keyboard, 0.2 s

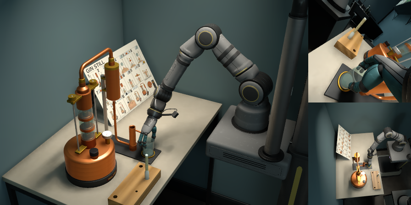R -26 1032 1341, -1 100 0, -65 0 -76, 40, tips 13 11 104, 18 64 105, 3 64 105. Base. Camera 1841, 0 53 85, 100 0 0

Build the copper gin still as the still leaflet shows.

> f4 w1 x15
